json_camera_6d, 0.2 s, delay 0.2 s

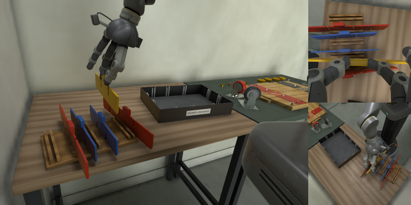R -153 -87 601, -43 88 20, -47 -40 79, 31, tips 0 -30 175, 30 94 176, 0 24 177, -30 95 176. Camera 367, 7 -92 -40
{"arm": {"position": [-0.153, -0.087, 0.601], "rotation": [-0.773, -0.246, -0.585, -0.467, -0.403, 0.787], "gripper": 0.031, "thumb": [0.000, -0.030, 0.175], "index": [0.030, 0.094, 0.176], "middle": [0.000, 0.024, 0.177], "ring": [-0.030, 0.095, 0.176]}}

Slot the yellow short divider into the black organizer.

{"arm": {"position": [-0.082, -0.111, 0.669], "rotation": [-0.795, -0.259, -0.548, -0.424, -0.407, 0.809], "gripper": 0.016, "thumb": [0.000, -0.007, 0.167], "index": [0.030, 0.094, 0.176], "middle": [0.000, -0.011, 0.160], "ring": [-0.030, 0.095, 0.176]}}
